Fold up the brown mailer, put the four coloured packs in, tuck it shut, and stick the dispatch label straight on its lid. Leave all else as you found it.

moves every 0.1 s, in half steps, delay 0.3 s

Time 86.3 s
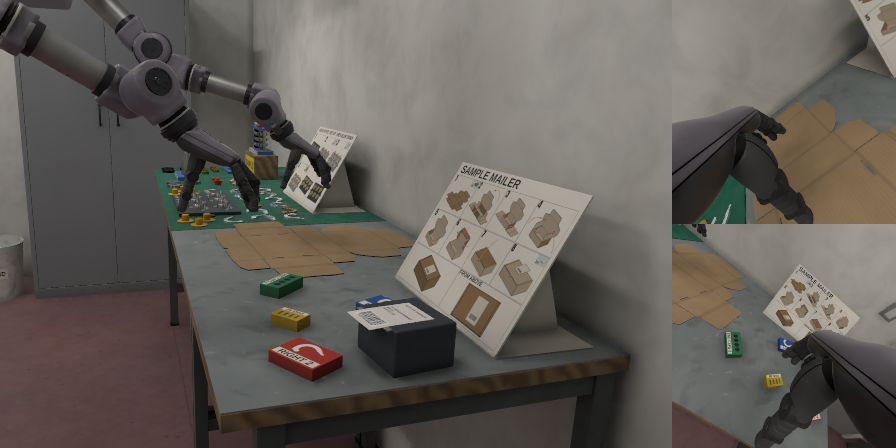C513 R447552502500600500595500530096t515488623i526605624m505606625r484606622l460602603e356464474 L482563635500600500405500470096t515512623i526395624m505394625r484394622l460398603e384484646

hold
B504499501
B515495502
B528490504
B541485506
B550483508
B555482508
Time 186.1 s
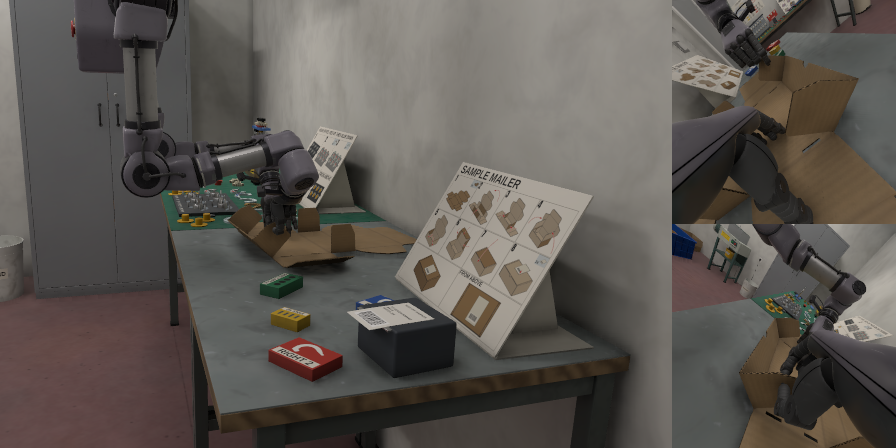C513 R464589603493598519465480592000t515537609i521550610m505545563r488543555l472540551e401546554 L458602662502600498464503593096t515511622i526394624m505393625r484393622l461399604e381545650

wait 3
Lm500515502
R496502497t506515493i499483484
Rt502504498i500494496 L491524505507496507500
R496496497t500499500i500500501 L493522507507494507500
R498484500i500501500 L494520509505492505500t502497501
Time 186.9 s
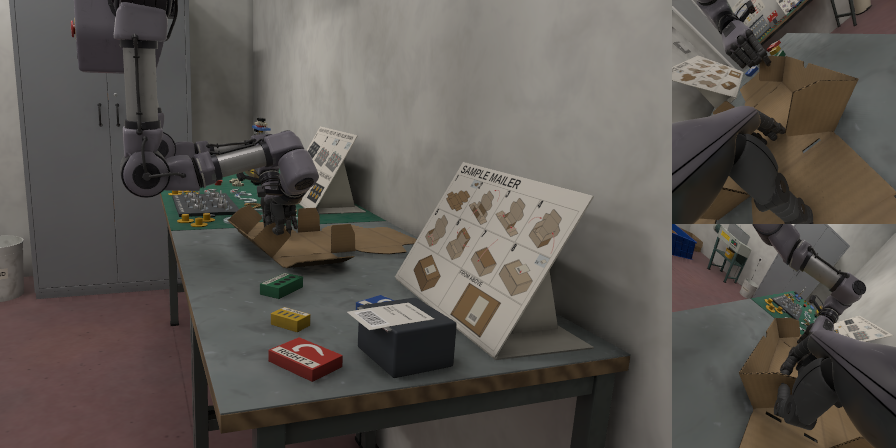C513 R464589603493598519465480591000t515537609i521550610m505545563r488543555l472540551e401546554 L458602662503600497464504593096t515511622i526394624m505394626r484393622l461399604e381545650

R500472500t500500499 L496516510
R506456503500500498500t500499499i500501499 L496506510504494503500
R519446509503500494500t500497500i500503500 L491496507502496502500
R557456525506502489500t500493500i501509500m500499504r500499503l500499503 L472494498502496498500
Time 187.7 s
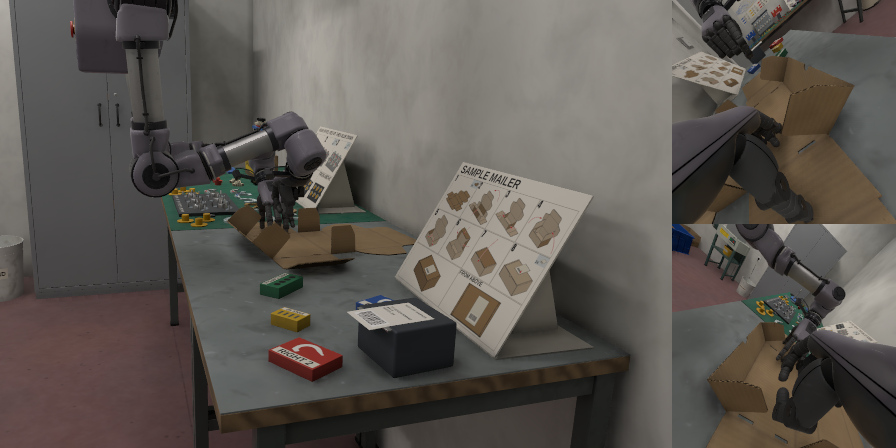C513 R472577606499598522464479591005t515530609i522557611m505544565r488542557l472539552e406546555 L454601662503600498460503592092t517508623i526394624m505408628r484393622l461399604e378546650

R609514542507502479500t500496500m500500504r500499504l500499503 L496516497504500503500m500492498
R599532538507502479500t500500499r500499503 L498518498m500493499
R580542529507502481500t500502500l500500501 L499522496m500494500
R544530513504502486500t500502500 Lm500494501
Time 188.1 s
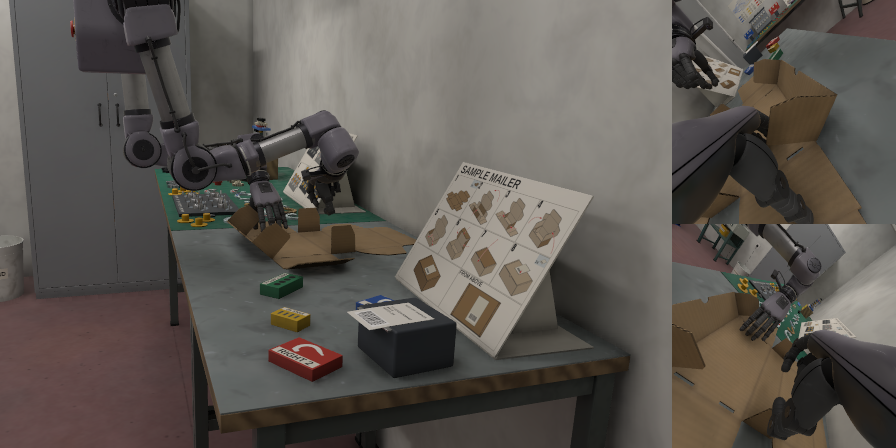C513 R494576615511596527462479590022t515520609i523570610m505544572r489541563l473538558e424543562 L451602660504600500460502592096t515512623i526394624m505398626r484393622l461399604e372546646

Lm500493501
R499504496 Lm500493502
Lm500492502
hold
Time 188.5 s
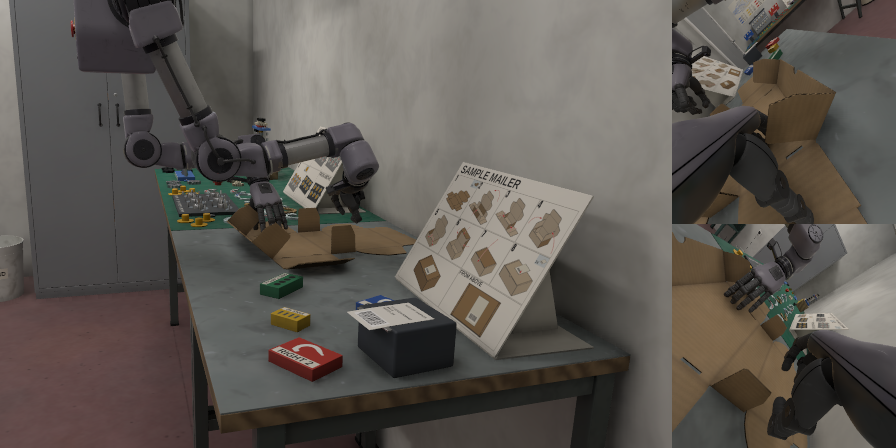C513 R511583622523592531461479589022t515520609i523571610m505544574r489540566l473538559e436539566 L451602660505600500461502592096t515513623i526394624m505396624r484393622l461399604e372546646

Lm500491501
Lt500499500m500490501
hold
Lm500489500
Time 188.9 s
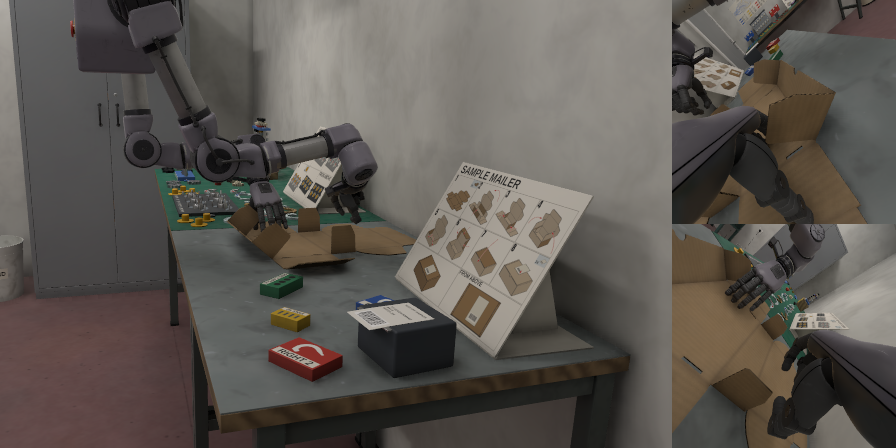C513 R511583622523592531461479590022t515521609i523571610m505544574r489540566l473538559e435539566 L451602661505600499461503592096t515513623i526394624m505396625r484393622l461399604e372546647

hold
hold
Lm500489499
Lm500488499
hold
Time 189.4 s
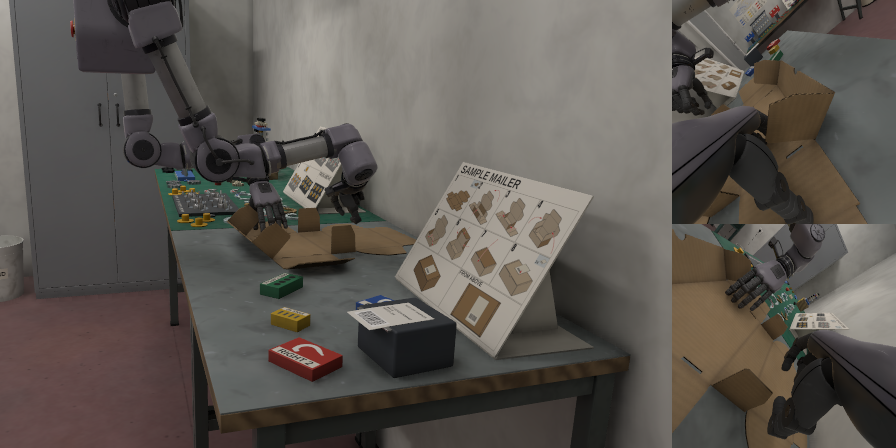C513 R511583622523592531461479590022t515521609i523571610m505544574r489540566l473538559e435540566 L450602661505600499461503592096t515512623i526394624m505396626r484393622l461399604e372546647

R501500496 Lt500499499
Lm500496500
Lt500496500m500499500
Lt500494502m500501501
Lm500503501
